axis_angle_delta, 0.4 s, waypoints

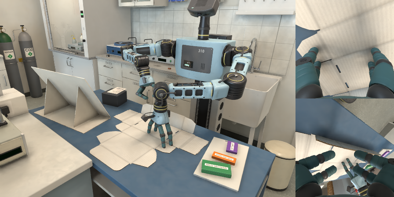R 391 -100 978, 15 45 -88, -51 79 32, 34, tips 19 -25 110, 19 25 109, -19 25 109, -19 -25 110. L 544 86 894, 1 0 -100, -33 -94 0, 112, tips 19 66 131, 19 -66 131, -19 -67 131, -19 66 131. Base. Camera 1176 582 1407, -69 -62 -38, -67 74 1

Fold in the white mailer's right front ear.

right position: -0.6 -1.6 0.2; rotation: 0.59 0.44 -0.68 27.8; gripper: 3.4; thumb: 0.0 0.1 0.0; index: 0.0 0.0 0.0; middle: 0.0 0.0 0.0; ring: 0.0 0.0 0.1
left position: -0.2 0.1 -1.2; rotation: 0.29 0.84 -0.47 0.5; gripper: 10.2; thumb: -0.1 -0.2 0.2; index: 0.0 0.6 0.2; middle: 0.0 0.8 0.3; ring: 0.0 -0.6 0.2
base: 0.0 0.0 0.0
